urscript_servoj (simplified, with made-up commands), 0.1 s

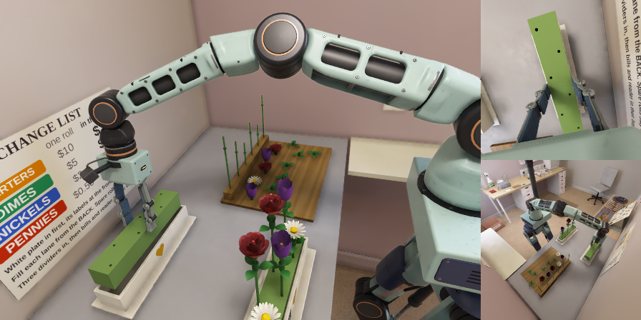R joints 6 69 38 50 -30 68 -69, 695 139 127, 0 12 -99, 100 1 0, 53. Torso joints 413. Base. Camera 252 527 615, 32 -78 -54, -94 -33 -8
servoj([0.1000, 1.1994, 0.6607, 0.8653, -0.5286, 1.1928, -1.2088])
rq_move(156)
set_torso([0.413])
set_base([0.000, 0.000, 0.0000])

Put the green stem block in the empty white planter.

servoj([0.1046, 1.1980, 0.6596, 0.8791, -0.5289, 1.1830, -1.2070])
rq_move(170)
